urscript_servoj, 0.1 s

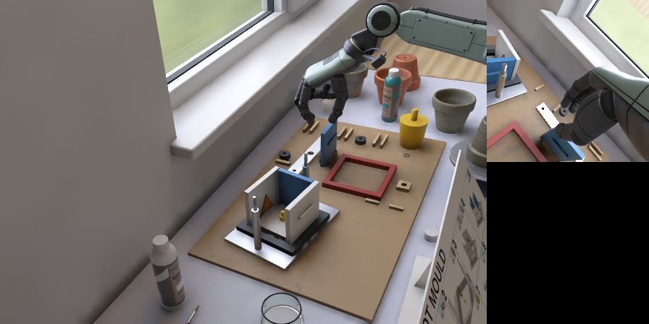R joints 6 5 94 14 -63 -22, 612 10 914, 3 2 -100, 97 24 3, 31, tips 19 31 148, 30 81 149, 8 81 150, -13 49 80. Torso joints 811. Camera 320 1020 1478, 38 -75 -55, -91 -41 -7
servoj([0.1036, 0.0802, 1.6461, 0.2521, -1.0935, -0.3795])
rq_move(185)
set_thumb([0.019, 0.031, 0.148])
set_index([0.030, 0.081, 0.149])
set_middle([0.008, 0.081, 0.150])
set_ring([-0.013, 0.049, 0.080])
set_torso([0.811])

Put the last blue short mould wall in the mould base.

servoj([0.1204, 0.0507, 1.6488, 0.0985, -1.0297, -0.1607])
rq_move(186)
set_ring([-0.013, 0.048, 0.079])
